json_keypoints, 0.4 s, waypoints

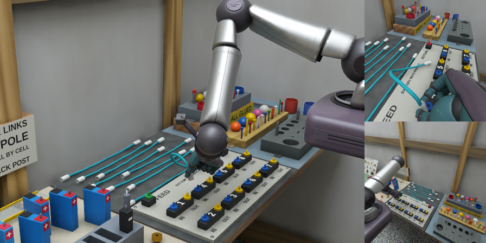R 450 164 107, 53 0 -85, 2 -100 1, 3, tips 15 34 124, 16 60 126, 7 44 65, -10 43 57, -21 42 52. Base. Camera -197 1218 714, 51 -79 -35, -83 -55 3
{"arm": {"points": [386.7, 163.6, 208.6, 449.7, 175.7, 106.5, 450.0, 152.2, 106.6], "thumb": [15.1, 33.6, 124.1], "index": [15.8, 60.1, 125.9], "middle": [6.8, 44.1, 65.0], "ring": [-9.8, 42.6, 57.2], "little": [-21.4, 41.5, 51.9]}, "base": [0.0, 0.0, 0.000]}

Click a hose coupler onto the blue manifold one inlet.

{"arm": {"points": [375.9, 244.6, 190.6, 438.9, 255.6, 88.5, 439.2, 235.6, 88.5], "thumb": [15.9, 40.6, 122.1], "index": [16.6, 53.1, 123.6], "middle": [6.8, 44.1, 65.2], "ring": [-10.1, 42.6, 56.1], "little": [-21.0, 41.5, 52.0]}, "base": [0.7, 0.1, 0.000]}
